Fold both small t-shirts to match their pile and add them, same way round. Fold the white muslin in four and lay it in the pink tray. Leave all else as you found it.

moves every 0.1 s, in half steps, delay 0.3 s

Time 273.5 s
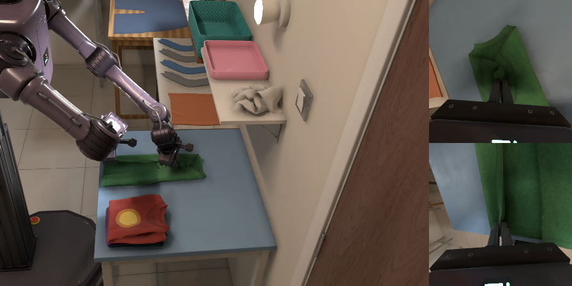C539 R426797576495593537513537408004e439696485 L490796575523591533472539412003e415708607

R500498500498500500515 L498496500496500499515
R500498500
L498498502498500498500
R498498500498500500500
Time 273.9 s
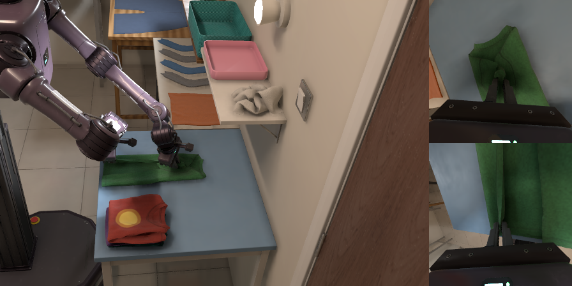C539 R426797576494593537513537408019e439696485 L489795575523592532472538412018e415708608

R498498498 L496498497496500499500
R499500492496500497500 L497498491494498499500
R501502482490500496500 L498498486490494496500
R502502474484500497500 L498498475485490495500
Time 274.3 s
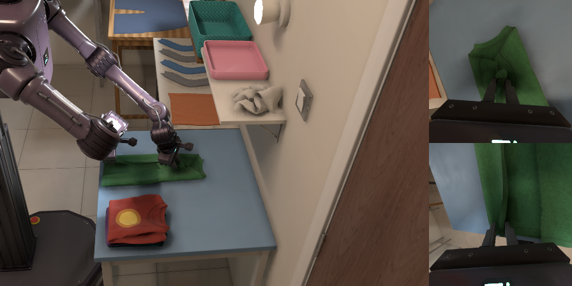C539 R426797576495593536513536408019e439696485 L489795575524592531472536411018e415709609

R503502468482500497500 L497498469481488495500
R505500468480500497500 L495498467479486495500
R502496472480500497503 L497494469476486496500e488514502
R502490474484506499500 L495490479480486499500
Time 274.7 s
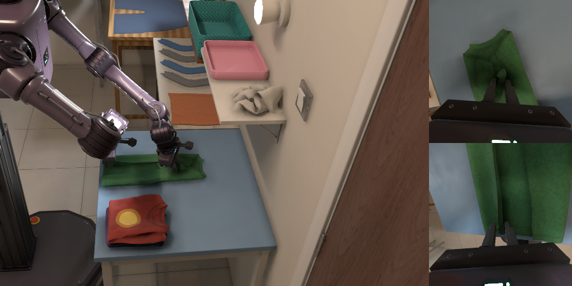C539 R427797571497596526514527405019e440695486 L490795570524594522479528406018e413710610

R502488476488514500504 L491490491484484499500
R502486476493520503500 L488484496488482500500
R498484475497524504506 L488480500489482502500
R498480473499528504500 L486476502491482503500
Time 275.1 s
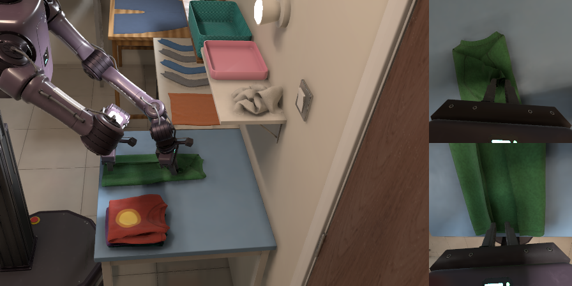C539 R428796564498599515509515402019e441694488 L489794565524596511491513401018e410713611

R500476476499528504500e498486473 L485474506491482503500
R500472476499526504500 L484468512491482503500
R500470478499526504504 L483464520491482503500
R497468479497526504500 L480462525493482503500
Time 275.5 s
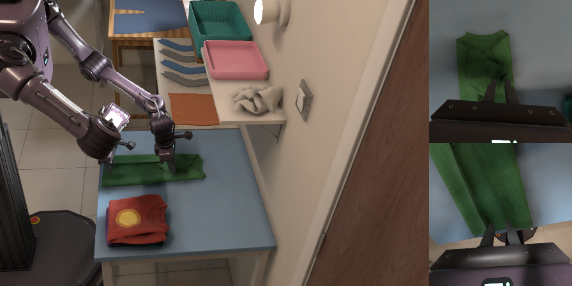C539 R428791559498599514489514402025e440692482 L486789565521597507505506400018e406717613

R497466479497526504500 L479462529493482503500
R499472484500520502500 L481468527493486503500
R498480489500514502500 L486476524496490501500
R497490495 L492486513
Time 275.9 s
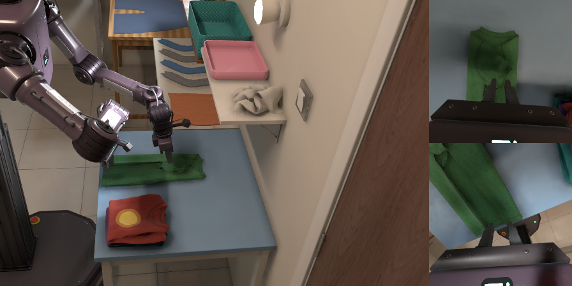C539 R428785554498599514469512406029e439689475 L483781570518598504519500402018e400722615

R498496500
hold
hold
hold
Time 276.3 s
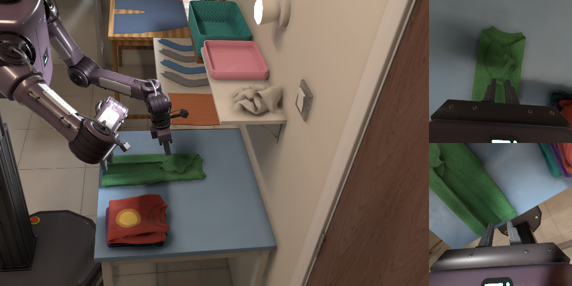C539 R428782552498599514463512408029e438688473 L481778573518598503523498403018e397723614

hold
hold
L498498500
hold
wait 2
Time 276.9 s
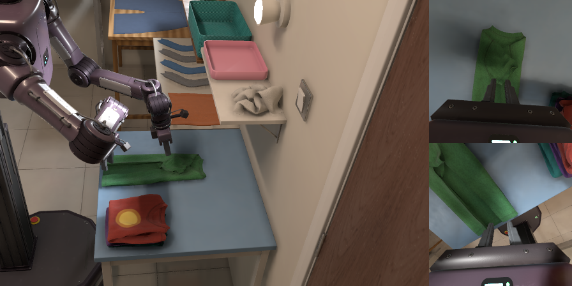C539 R428782552498599514463512408029e438688473 L481778572518598503523499403018e397723614

R498498500500506500500
R498500498502512500503
R499500494502518500500
R497502491502524502500
R497504493502528502500
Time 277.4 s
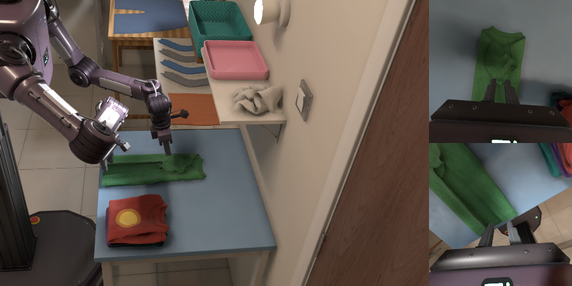C539 R428782552498599514461512409029e437688472 L481778572518598503523499403018e397723614

R497504495504528503500
R497504495504528503500
R497504493502528502500
R497504495502528502500
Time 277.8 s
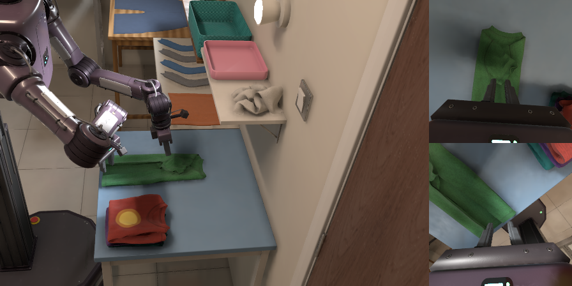C539 R428783550499599516444513418032e435689469 L481778572518598503523499403018e397723614

R496506497504528503503
R496508497504526503500
R496506497502526502500
R496506499502528502500
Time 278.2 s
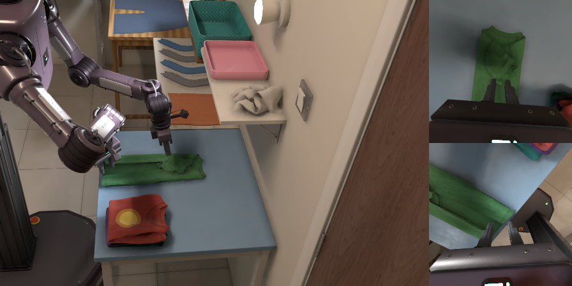C539 R428784549501598518428513432032e432690465 L481778572518598503523499403018e397723614

R496508501504528503500
R496510499503528505500e493502493
R496510499503528505500
R498512500503528505500
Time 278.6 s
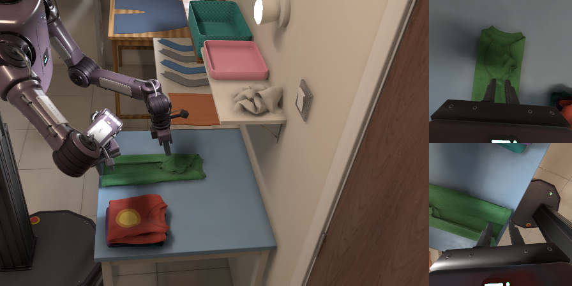C539 R428786548503598520415513449035e429692463 L481778572518598503523499403018e397723614

R496512501503526505500
R496512501503526505500
R496512501503526505500
R496512501504520503500
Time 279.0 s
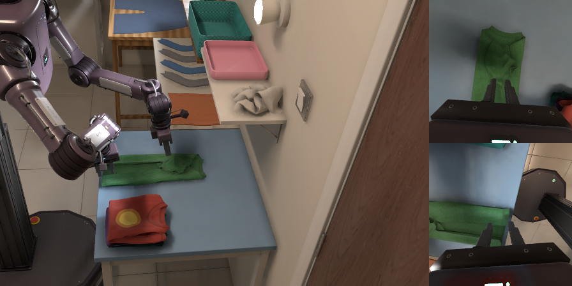C539 R427789548503598522406510469035e427693462 L481778572518598503523499403018e397723614

R498508502502514500500
hold
R498500502500502500500
hold
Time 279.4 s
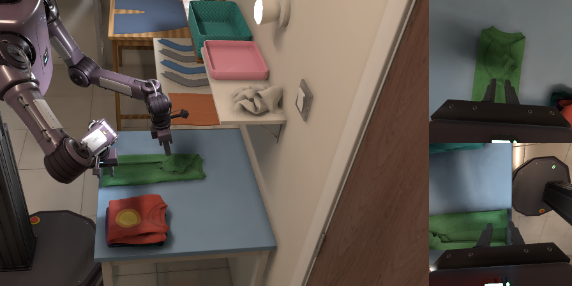C539 R427791548505597524401508485035e425695461 L481778572518598503523499403018e397723614

R498498502
hold
L498496500500498500500
L502494500498496498500
L506492501499492494500
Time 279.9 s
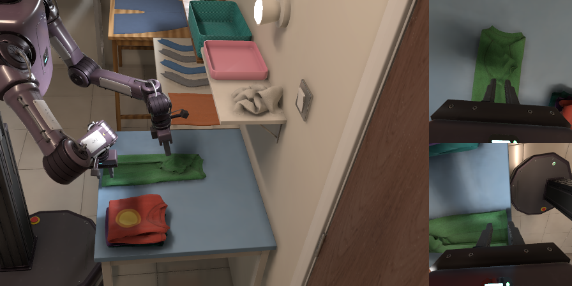C539 R427792548505597524401508488035e425695461 L481778572518598503523499403018e397723614

L508488501497488491500
L510482500496486489500e508496515
L511480496494484487500e513494520
L513478496494480485500e512492526
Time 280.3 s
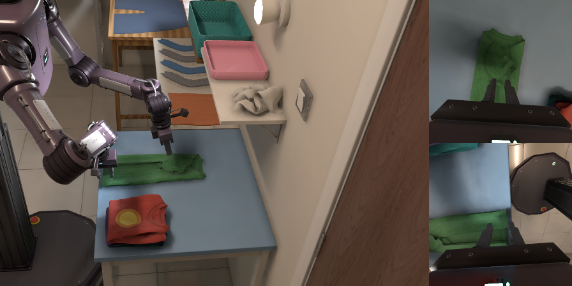C539 R427792548505597524401508488035e425695461 L483776572521598503528497404018e397723615

L509478493491478482500e512492528
L506476491489478482500e511492532
L502476488486476484500e511490532
L496478485482474485500e513486534
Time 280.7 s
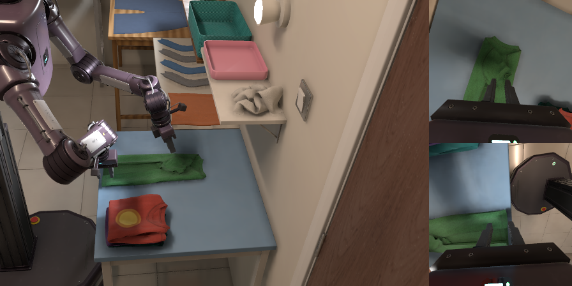C539 R427792548505597524401508488035e425695461 L485772571532595502541488410018e399722621

L488484484480474487500e512486538
L480490485477474490500e510486540
L470496485475474494500e509484542
L462500486474474498500e509482544
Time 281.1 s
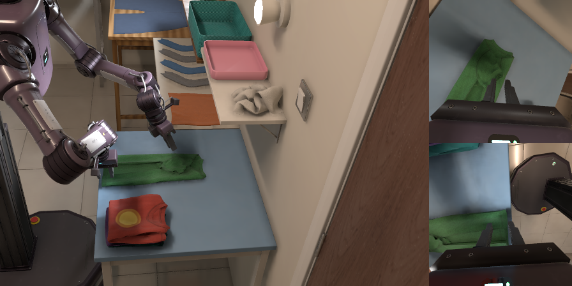C539 R427792548505597524401508488035e425695461 L485768567543590498555472422018e401720629

L453506488473474502500e507480544
L443514491473474506500e505480543
L436520496474474510500e503478543
L429524503475472514500e502478541
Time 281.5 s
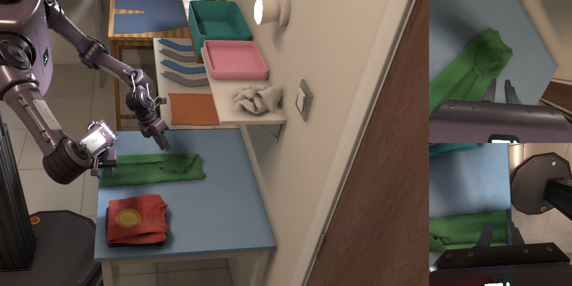C539 R427791548505597524401508488035e425695461 L477768564546588489568457441018e402716639

L424526508477472519500e502478541
L419530513478472521500e500478538
L416530517482472523500e498478536
L416528521486472526500e499478532
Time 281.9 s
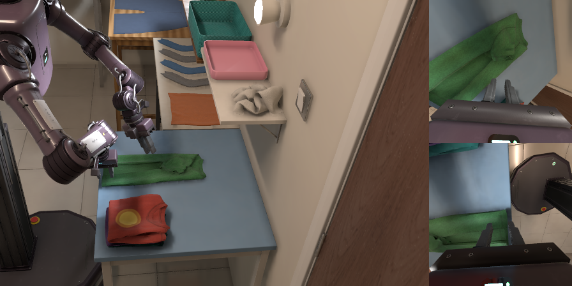C539 R427792548505597523401508488035e425695461 L462774564541590482582456465018e402711649

L419526523488472526500e497478530
L423524526490472525500e496480528
L425522526492474523500e496482526
L433518526495476521500e497484522
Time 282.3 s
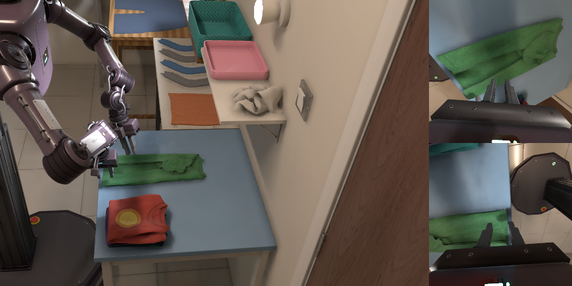C539 R427791548505597523401508488035e425695461 L444780568528594479594469489018e401707656

L442514523497480520500e497486518
L450510518497484516500e498488514
L461508516498486514500e498490512
L470504511498490510500e499494508
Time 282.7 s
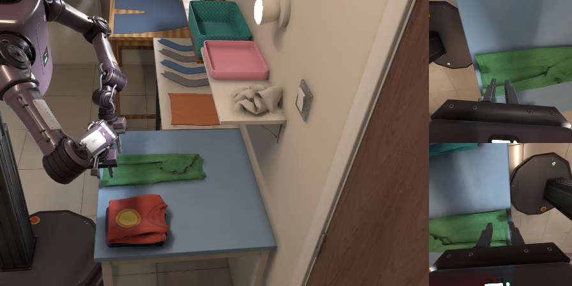C539 R427791548505597523401508488035e425695461 L430784574517596479598485508018e400703662

L483502507501494506500e501496504
L491500503
L496500499500500500500
L498500500
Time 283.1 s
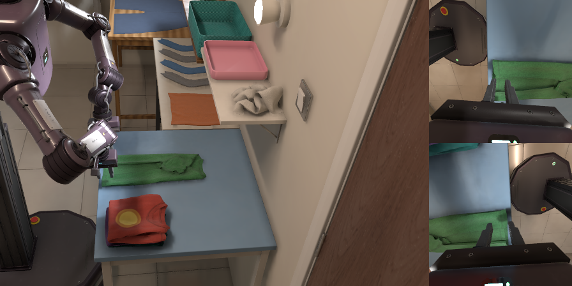C539 R427791548505597523401508488035e425695461 L423785577511597479598492516018e399702664

hold
L498498502500500500503
L498500502
L498504500500500500507
L498508500
L498512500500500500510
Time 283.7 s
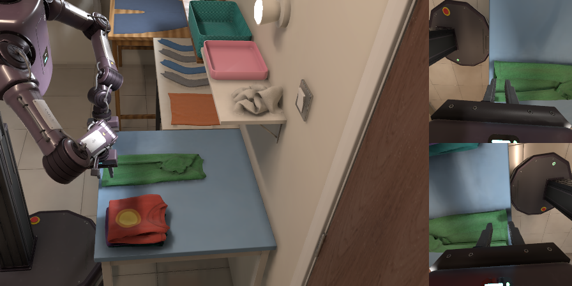C539 R427792548505597523401508488035e425695461 L423785577511597479598492516018e399702664

L498512500
L498512502500500500504
L498512502
L498514500
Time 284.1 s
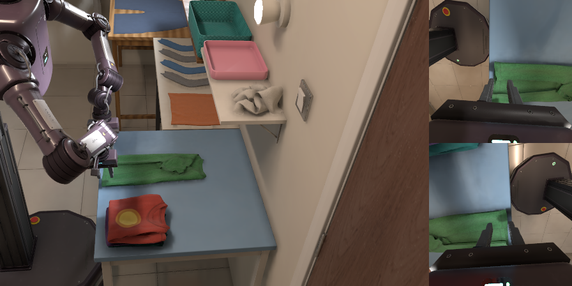C539 R427792548505597523401508488035e425695461 L423788577511597479598493516028e399702663

L498512500
L496508501
hold
hold
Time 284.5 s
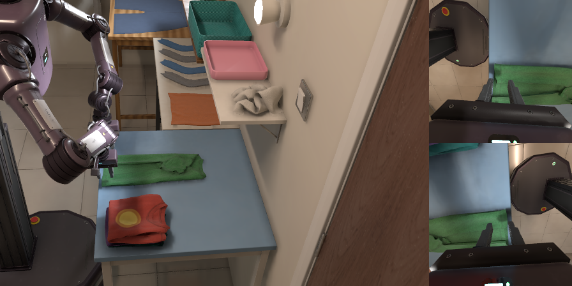C539 R427792548505597523401508488035e425695461 L423791577511597479598493516032e398703663

hold
R498504500 L500502500
R498508500 L500508500
R498512502 L498512500
R498516502 L498516502
